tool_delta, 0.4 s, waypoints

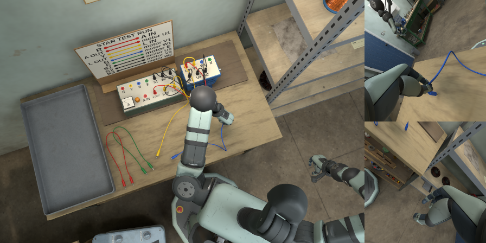R 577 1297 101, 2 94 -33, -9 33 94, 17, tips 12 19 104, 13 60 105, 6 36 62, -8 34 55. L 198 1346 321, 1 100 1, -93 0 37, 0, tips 11 -36 104, 14 -42 105, 6 -38 52, -8 -36 47. Base. Camera 2268, 0 97 24, 100 0 0

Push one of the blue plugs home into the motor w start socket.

R500500500500500500499t500500500m500500500r500500500 L501543537500500500500t503485494i503514494m500500500r500501501 B500500500
